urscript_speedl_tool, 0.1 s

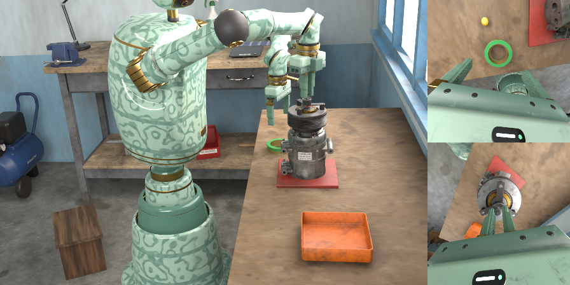R 248 517 1522, -2 100 -1, 77 3 63, 16. L 183 667 1730, 1 100 0, -54 0 -84, 110. Base. Camera 797, -3 40 92, 100 7 0

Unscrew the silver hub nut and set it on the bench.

speedl(in_tool([0.000, 0.000, 0.000, 0.01, -0.03, -2.20]), a=5) # right
rq_move(236) # right
speedl(in_tool([0.000, 0.000, 0.000, 0.00, 0.00, 0.00]), a=5) # left
rq_move(1) # left
set_base([0.000, 0.000, 0.00])
